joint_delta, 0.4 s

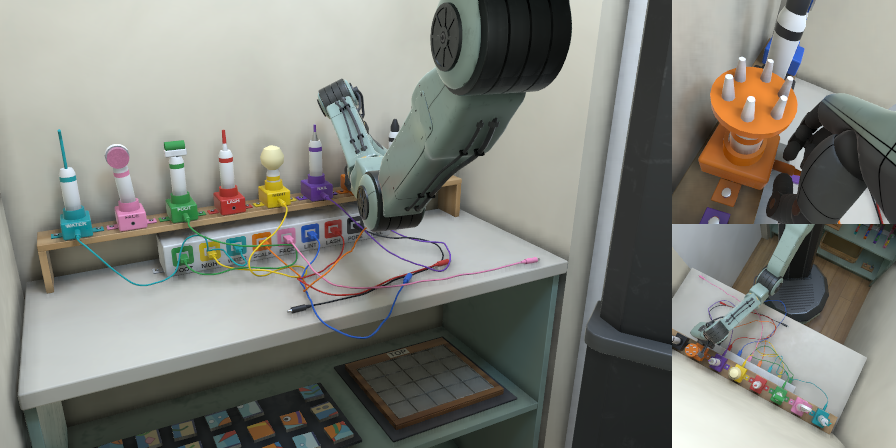R joints 42 43 74 -29 -103 84, 545 -529 112, 27 -3 -96, -64 -76 -15, 9, tips 21 37 128, 24 76 130, 8 54 83, -14 50 74. Torso joints 664. Base. Camera -127 633 533, 51 -79 -35, -84 -54 -2

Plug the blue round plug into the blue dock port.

R501483534498486491499t501501500i500499500m500499506r500498506
